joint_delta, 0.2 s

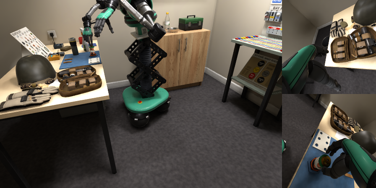R joints 108 38 -114 104 112 -36 -31, 455 -9 872, 0 0 -100, 12 99 0, 42, tips 15 19 124, 24 75 125, 7 75 125, -10 41 66, -22 40 59. L joints -13 54 57 133 54 -105 33, 346 477 1032, 0 1 -100, -85 -53 -1, 96, tips 15 12 123, 21 -106 124, 4 -106 125, -12 -107 122, -28 -104 102. Torso joints 231. Base. Camera 389 1541 1207, -19 -84 -51, -97 25 -5

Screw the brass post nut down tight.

R397463626381595301188499t500500500m500500500r500500500l500500500 L501501501499501499500500 T499 B500500500
